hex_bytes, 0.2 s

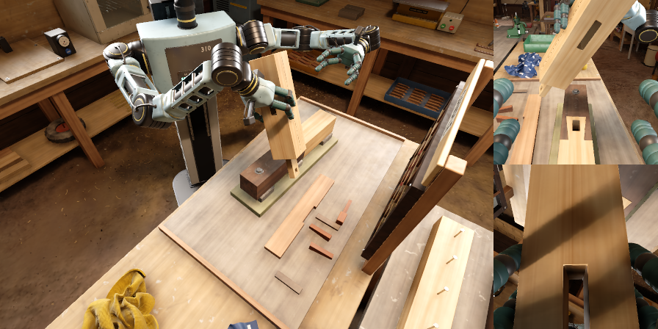R 80 463 606, 56 77 30, -81 44 38, 68, tips 19 -42 130, 19 42 131, -19 42 131, -19 -42 131. L 278 458 811, -68 13 -72, -73 -3 69, 95, tips 19 56 131, 19 -55 131, -19 -55 131, -19 55 131. Base. Camera 807, 0 75 66, 100 0 0

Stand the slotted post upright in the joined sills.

6FF7AE84578975899D85880080080080080080080080080080080080080080080080080080024F800800800800800800800800800800800800800800800
